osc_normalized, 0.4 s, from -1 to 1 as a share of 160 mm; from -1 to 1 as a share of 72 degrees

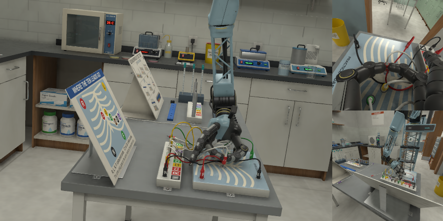R 515 -64 855, 17 85 -50, 98 -12 13, 3, tips 0 -16 159, 30 94 176, 0 10 163, -30 95 176. Camera 908 1138 1298, -15 -96 -24, -99 13 9

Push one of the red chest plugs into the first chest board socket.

[0.015, -0.008, -0.045, 0.000, 0.000, 0.000, 1.00, 0.000, 0.000, 0.000, 0.000, 0.000, 0.000, 0.000, 0.000, 0.000, 0.000, 0.000, 0.000]
